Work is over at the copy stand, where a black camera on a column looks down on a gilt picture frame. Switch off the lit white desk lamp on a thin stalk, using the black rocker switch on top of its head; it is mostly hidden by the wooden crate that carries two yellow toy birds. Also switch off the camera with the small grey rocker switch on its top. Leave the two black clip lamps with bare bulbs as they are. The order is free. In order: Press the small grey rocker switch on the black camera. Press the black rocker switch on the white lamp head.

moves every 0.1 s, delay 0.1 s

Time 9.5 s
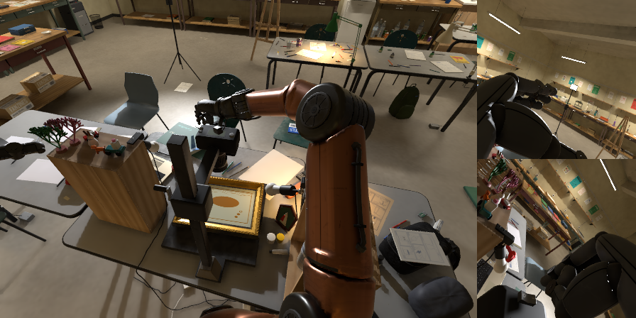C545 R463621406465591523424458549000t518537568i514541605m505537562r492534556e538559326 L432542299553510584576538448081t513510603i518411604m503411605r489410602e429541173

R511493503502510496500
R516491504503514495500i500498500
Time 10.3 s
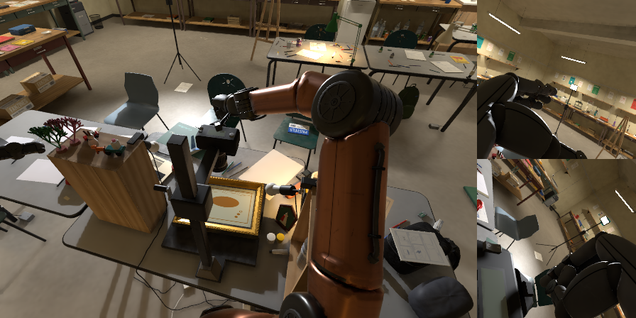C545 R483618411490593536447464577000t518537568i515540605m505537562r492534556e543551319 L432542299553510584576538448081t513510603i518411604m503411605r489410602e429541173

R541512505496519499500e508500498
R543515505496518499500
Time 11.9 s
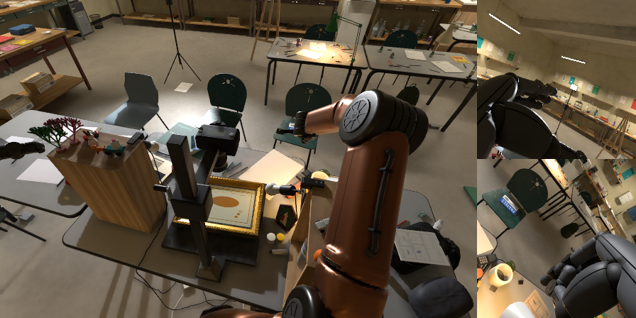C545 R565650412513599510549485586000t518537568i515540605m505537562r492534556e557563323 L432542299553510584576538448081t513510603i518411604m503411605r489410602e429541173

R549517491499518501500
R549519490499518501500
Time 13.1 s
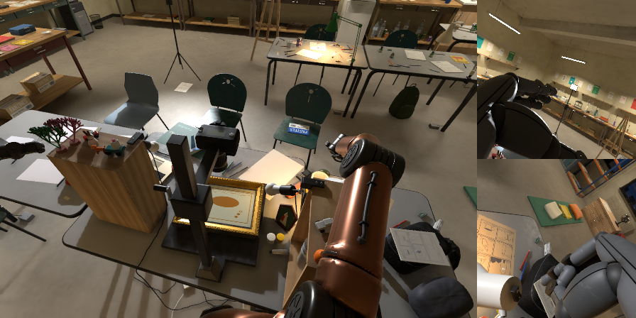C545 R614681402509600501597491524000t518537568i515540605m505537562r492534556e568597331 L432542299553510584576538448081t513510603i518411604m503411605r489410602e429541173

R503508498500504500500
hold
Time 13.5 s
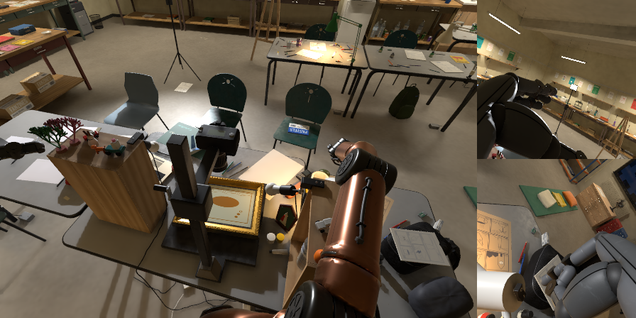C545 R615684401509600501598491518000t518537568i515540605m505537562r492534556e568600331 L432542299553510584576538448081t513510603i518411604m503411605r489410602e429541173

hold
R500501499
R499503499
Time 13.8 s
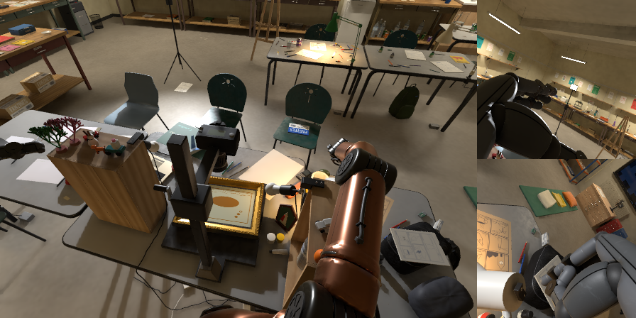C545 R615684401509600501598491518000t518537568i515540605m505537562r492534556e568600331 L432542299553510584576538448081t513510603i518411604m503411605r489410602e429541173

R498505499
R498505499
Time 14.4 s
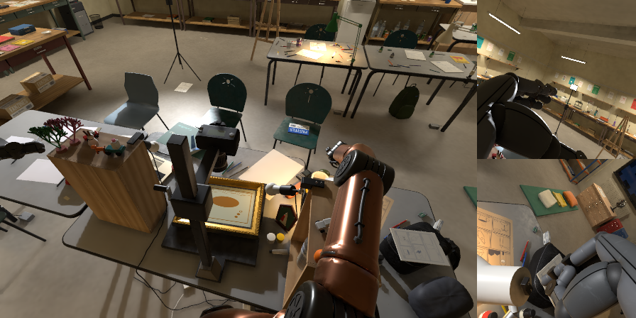C545 R614688400509600501598491518000t518537568i515540605m505537562r492534556e567603332 L432542299553510584576538448081t513510603i518411604m503411605r489410602e429541173

R498505501
R499505501
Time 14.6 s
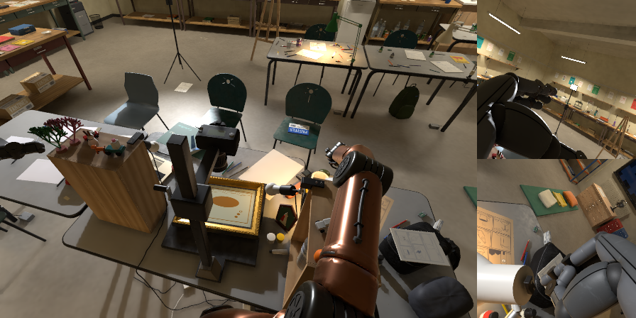C545 R614689400509600501598491518000t518537568i515540605m505537562r492534556e567604332 L432542299553510584576538448081t513510603i518411604m503411605r489410602e429541173

R499504502
R500504503
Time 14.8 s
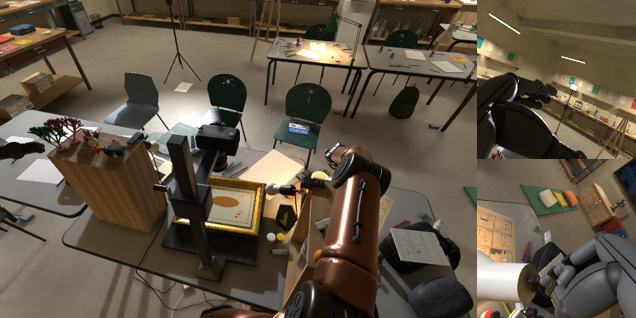C545 R614690401509600501598491518000t518537568i515540605m505537562r492534556e566605332 L432542299553510584576538448081t513510603i518411604m503411605r489410602e429541173

R499504503
R499503502
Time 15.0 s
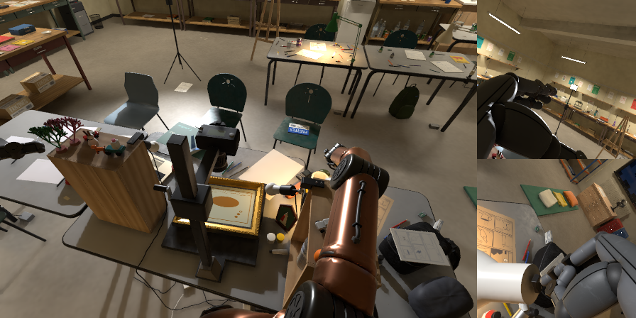C545 R614691402509600501598491518000t518537568i515540605m505537562r492534556e566607332 L432542299553510584576538448081t513510603i518411604m503411605r489410602e429541173

R499503503
R499503503
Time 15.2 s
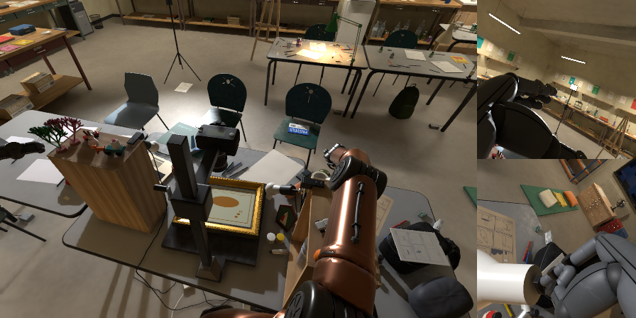C545 R614691402509600501598491518000t518537568i515540605m505537562r492534556e566608332 L432542299553510584576538448081t513510603i518411604m503411605r489410602e429541173

R500500500
hold
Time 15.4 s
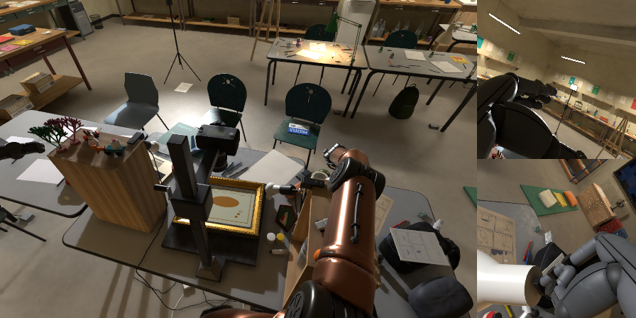C545 R614691403509600501598491518000t518537568i515540605m505537562r492534556e566608333 L432542299553510584576538448081t513510603i518411604m503411605r489410602e429541173

hold
hold
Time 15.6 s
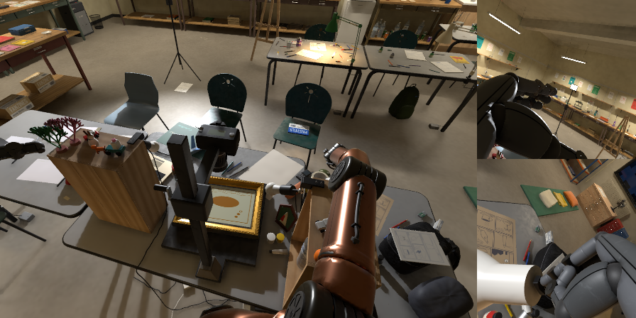C545 R614691402509600501598491518000t518537568i515540605m505537562r492534556e566608332 L432542299553510584576538448081t513510603i518411604m503411605r489410602e429541173

hold
Ri499500500
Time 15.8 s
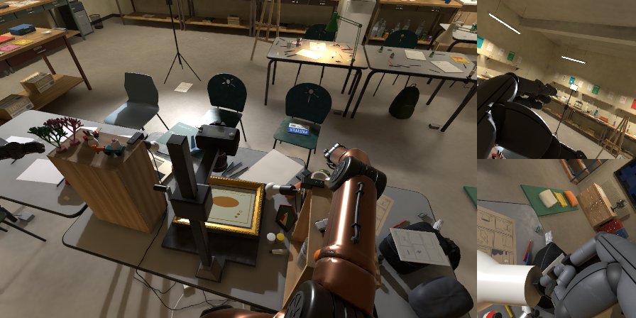C545 R614691402509600501598491518000t518537568i515540605m505537562r492534556e566608332 L432542299553510584576538448081t513510603i518411604m503411605r489410602e429541173

hold
R500496498
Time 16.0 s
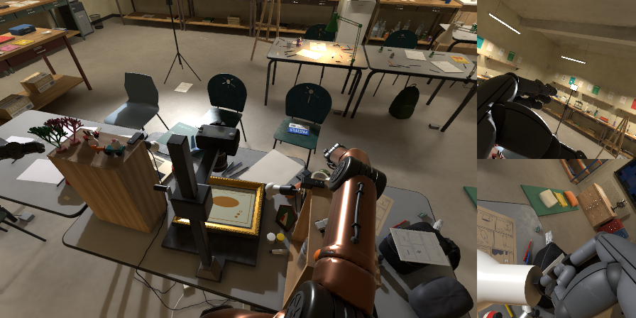C545 R614691402509600501598491518000t518537568i514540605m505537562r492534556e566608332 L432542299553510584576538448081t513510603i518411604m503411605r489410602e429541173

R500489496
R501478496
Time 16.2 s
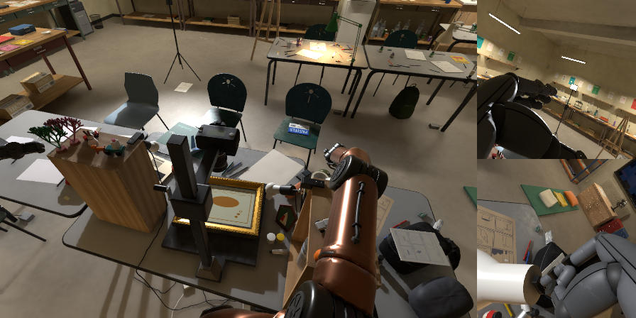C545 R613689401509600501598491518000t518537568i514540605m505537562r492534556e566604332 L432542299553510584576538448081t513510603i518411604m503411605r489410602e429541172

R502470496
R501463496
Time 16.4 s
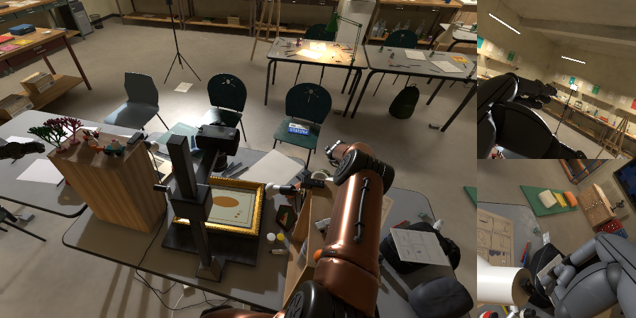C545 R614683401509600501598491519000t518537568i514540605m505537562r492534556e567598331 L432542299553510584576538448081t513510603i518411604m503411605r489410602e429541173

R501459497
R500458499
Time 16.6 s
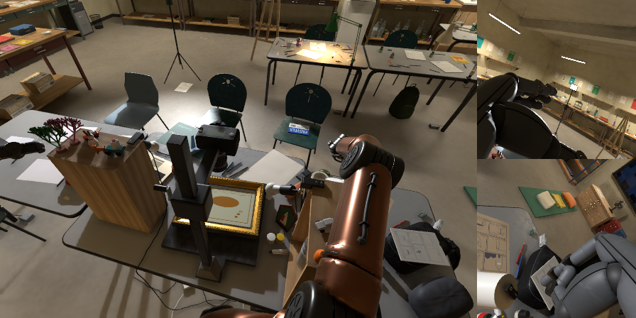C545 R614674400509600502598491519000t518537568i514540605m505537562r492534556e568590330 L432542299553510584576538448081t513510603i518411604m503411605r489410602e429541173

R500459499
R500458500
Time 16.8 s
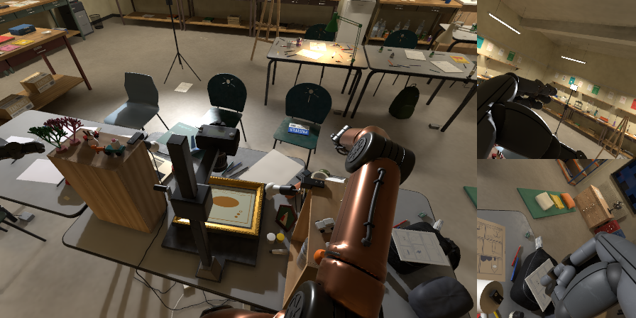C545 R614665400509600501598491519000t518537568i514540605m505537562r492534556e568584328 L432542299553510584576538448081t513510603i518411604m503411605r489410602e429541173

R501459500
R500468500
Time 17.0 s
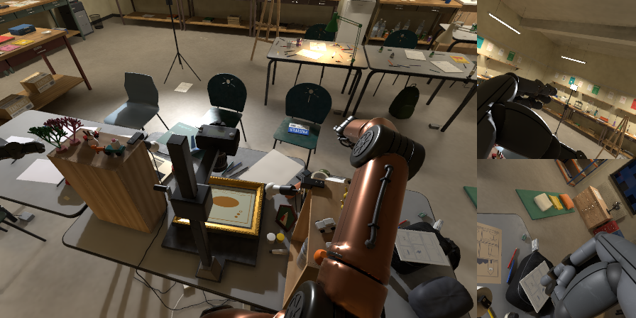C545 R614656400509600501598491519000t518537568i514540605m505537562r492534556e568579326 L432542299553510584576538448081t513510603i518411604m503411605r489410602e429541173

R500479500500501501500
R500489501
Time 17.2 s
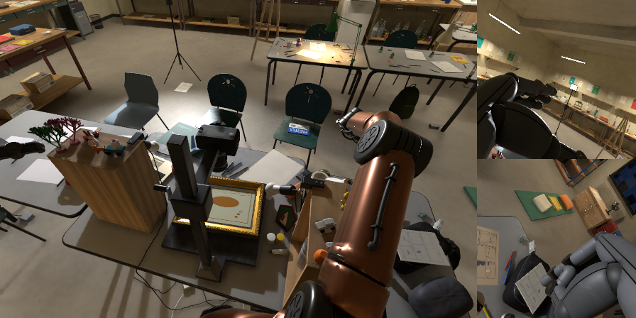C545 R614651400509600501598491518000t518537568i514540605m505537562r492534556e568576325 L432542299553510584576538448081t513510603i518411604m503411605r489410602e429541173

hold
hold
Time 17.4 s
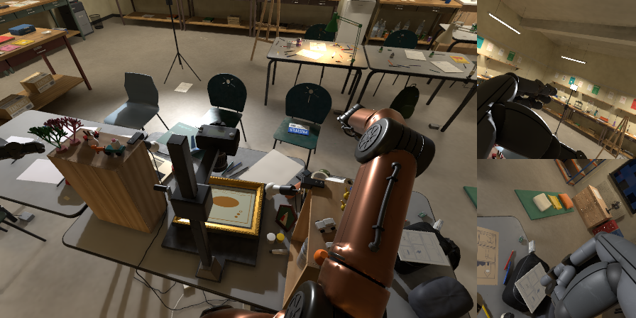C545 R614650400508600501598492518000t518537568i514540605m505537562r492534556e568576325 L432542299553510584576538448081t513510603i518411604m503411605r489410602e429541173

hold
hold
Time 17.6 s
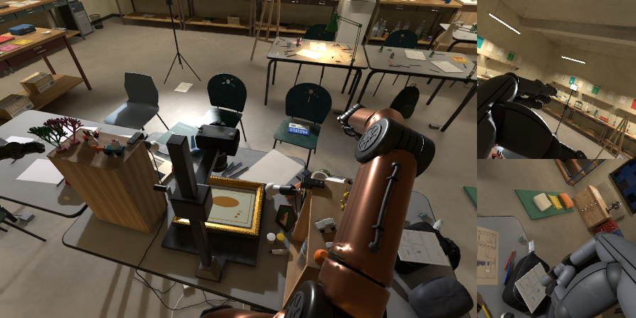C545 R614650400508600501598492518000t518537568i514540605m505537562r492534556e568576325 L432542299553510584576538448081t513510603i518411604m503411605r489410602e429541173

hold
hold
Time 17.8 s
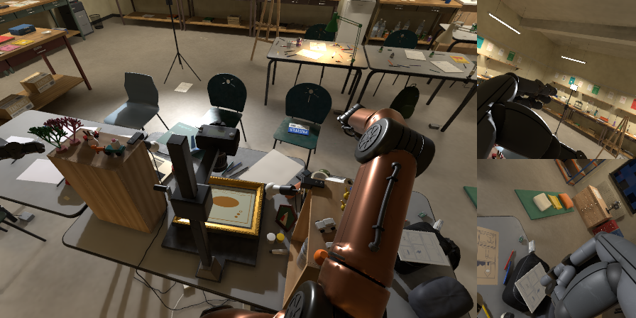C545 R614650400508600501598492518000t518537568i514540605m505537562r492534556e568576325 L432542299553510584576538448081t513510603i518411604m503411605r489410602e429541173

hold
hold
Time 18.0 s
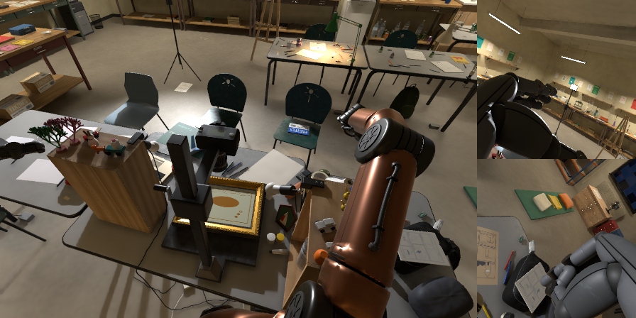C545 R614650400508600501598492518000t518537568i514540605m505537562r492534556e568576325 L432542299553510584576538448081t513510603i518411604m503411605r489410602e429541173

hold
hold
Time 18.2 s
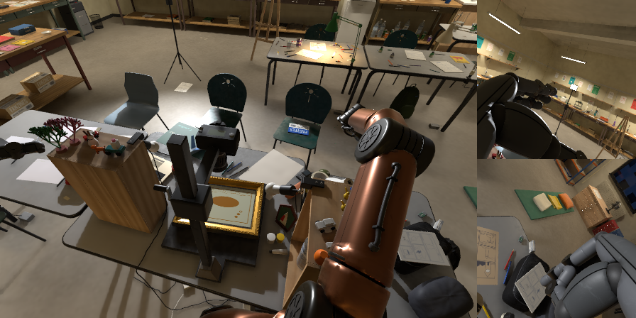C545 R614651400508600501598492518000t518537568i514540605m505537562r492534556e568576325 L432542299553510584576538448081t513510603i518411604m503411605r489410602e429541173

done
